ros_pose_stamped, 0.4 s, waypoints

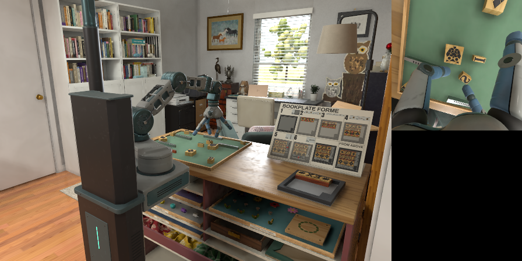R 611 82 83, 0 0 -100, 39 92 -1, 45, tips 0 -32 158, 124 0 138, 0 32 158, -124 0 138. Base. Camera -655 -725 500, 78 57 -26, 59 -81 -1
pose: {position: {x: 0.6111, y: 0.0818, z: 0.0826}, orientation: {x: -0.199, y: -0.980, z: 0.002, w: 0.002}}
gripper: {position: 0.0454}
thumb: {thumb_x: 0.0000, thumb_y: -0.0321, thumb_z: 0.1578}
index: {index_x: 0.1242, index_y: 0.0000, index_z: 0.1378}
middle: {middle_x: 0.0000, middle_y: 0.0323, middle_z: 0.1578}
ring: {ring_x: -0.1237, ring_y: 0.0000, ring_z: 0.1385}
base: {forward: 0.0000, left: 0.0000, turn_left: 0.000}

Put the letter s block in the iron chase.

pose: {position: {x: 0.6259, y: 0.1158, z: 0.0680}, orientation: {x: -0.142, y: -0.990, z: 0.000, w: 0.000}}
gripper: {position: 0.0452}
thumb: {thumb_x: 0.0000, thumb_y: -0.0322, thumb_z: 0.1578}
index: {index_x: 0.1241, index_y: 0.0000, index_z: 0.1379}
middle: {middle_x: 0.0000, middle_y: 0.0324, middle_z: 0.1577}
ring: {ring_x: -0.1232, ring_y: 0.0000, ring_z: 0.1384}
